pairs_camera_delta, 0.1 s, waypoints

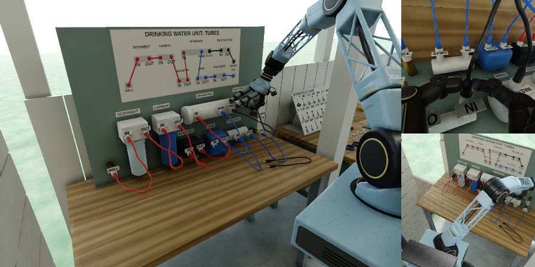R 270 -136 1250, -39 84 39, -80 -9 -60, 9, tips 0 -18 157, 30 127 155, 0 14 159, -30 126 155. Base. Camera 636, -3 -92 -39

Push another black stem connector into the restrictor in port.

position x=+2 y=+1 z=-2 rotation rx=-0.7 ry=-0.2 rz=-0.6 grip=-9 thumb thumb_x=+0 thumb_y=+15 thumb_z=-9 index index_x=+0 index_y=+0 index_z=+0 middle middle_x=+0 middle_y=-25 middle_z=-16 ring ring_x=+0 ring_y=+0 ring_z=+0 | base forward=+0 left=+0 turn_left=+0.0
